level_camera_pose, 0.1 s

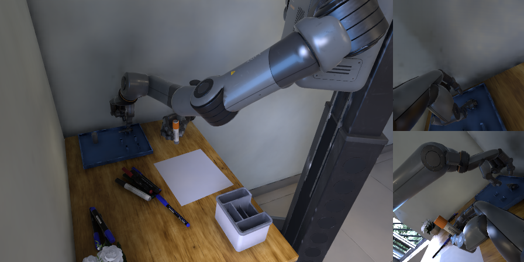R -47 533 770, 16 10 -98, -99 5 -16, 12, tips 17 31 123, 25 59 125, 6 60 124, -14 43 56. L -245 560 883, -6 100 -3, 64 2 -77, 17, tips 17 -23 123, 26 -70 125, 6 -44 74, -13 -40 67. Base. Camera 625, 3 56 83, 100 -5 0
R488633442516510402401505484012t500500500i500500500m500500500r500500500 L439640471494600497564502423017t500500500i500500500m500500500r500500500 B500500500

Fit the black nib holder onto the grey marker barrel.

R488633443516510402401505484000t502516495i499490497m500494497 L438645471494600496564501423016t500498500i500502500r500501499
